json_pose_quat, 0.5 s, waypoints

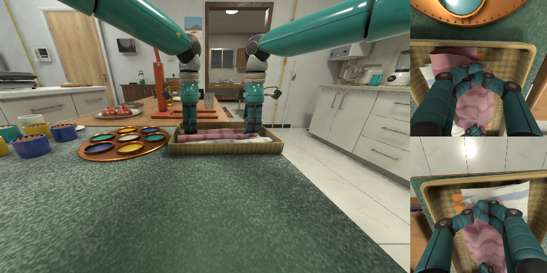R 629 -148 25, -1 -1 -100, -100 0 1, 0, tips 0 -4 142, 12 5 144, -12 6 144. L 624 44 25, -2 -1 -100, 100 0 -2, 0, tips 0 1 141, 12 -5 144, -12 0 142. Base. Head 0 22. Camera 190 0 180, 93 0 -38, 0 -100 0
{"right": {"position": [0.629, -0.148, 0.025], "rotation": [0.007, 0.708, -0.706, -0.002], "gripper": 0.000, "thumb": [0.000, -0.004, 0.142], "index": [0.012, 0.005, 0.144], "middle": [-0.012, 0.006, 0.144]}, "left": {"position": [0.624, 0.044, 0.025], "rotation": [0.005, -0.708, -0.706, 0.011], "gripper": 0.000, "thumb": [0.000, 0.001, 0.141], "index": [0.012, -0.005, 0.144], "middle": [-0.012, 0.000, 0.142]}, "base": [0.000, 0.000, 0.000], "head": [-0.002, 0.385]}

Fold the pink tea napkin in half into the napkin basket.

{"right": {"position": [0.627, -0.148, 0.032], "rotation": [0.005, 0.708, -0.706, -0.001], "thumb": [0.000, 0.020, 0.125], "index": [0.012, -0.014, 0.134], "middle": [-0.012, -0.015, 0.133]}, "left": {"position": [0.622, 0.044, 0.031], "rotation": [0.005, -0.708, -0.706, 0.008], "thumb": [0.000, -0.021, 0.125], "index": [0.012, 0.015, 0.133], "middle": [-0.012, 0.016, 0.133]}, "head": [0.000, 0.383]}
